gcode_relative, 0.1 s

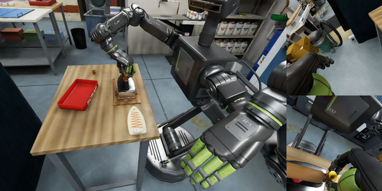R 399 -21 1013, 0 1 -100, -95 31 0, 18, tips 16 30 124, 24 63 125, 6 63 125, -9 40 62, -21 40 56. L 270 480 1098, 1 0 -100, -97 -26 -1, 96, tips 15 12 123, 21 -106 124, 4 -106 125, -13 -107 122, -28 -104 102. Base. Camera 462 596 1406, -20 -73 -65, -98 20 6

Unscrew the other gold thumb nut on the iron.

T1 G91 G1 X0.4 Y-0.4 Z0.1 A0.0 B0.0 C12.6 S3.0
T1 M100 (ring) 0.0 0.0 -1.4
T1 M100 (little) -0.4 -0.4 -1.2
